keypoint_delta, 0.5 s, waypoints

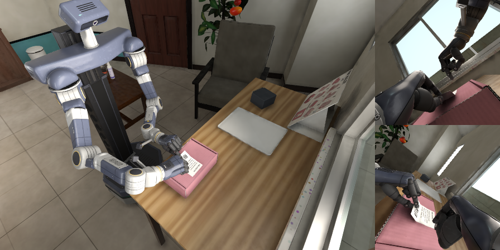R -42 713 461, 37 89 28, 71 -46 53, 0, tips 21 45 80, 17 48 124, 6 44 74, -10 40 66, -22 39 60. L -53 737 542, 67 50 -55, -39 86 32, 0, tips 16 -40 124, 17 -51 125, 6 -44 67, -10 -42 59, -21 -41 54. Base. Camera 1621, -2 70 71, 100 2 0

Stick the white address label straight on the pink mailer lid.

R542518525505495508503493509t500500500m500500500r500500500l500500500 L496504503t503495499i501505498m500500500r500500500l500500500 B500500500
